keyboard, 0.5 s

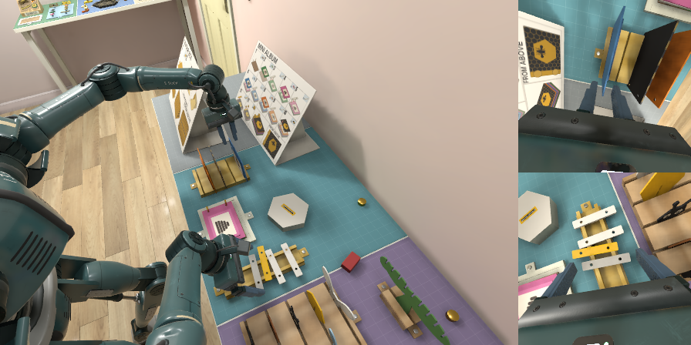R -64 670 272, 55 82 14, 25 -1 -97, 107. L -141 604 683, 9 99 -6, -92 6 -38, 26. Base. Camera 711, -5 75 66, 100 7 0

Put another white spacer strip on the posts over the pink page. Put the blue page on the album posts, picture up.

R> d5 f12 w1 L> d2 f29
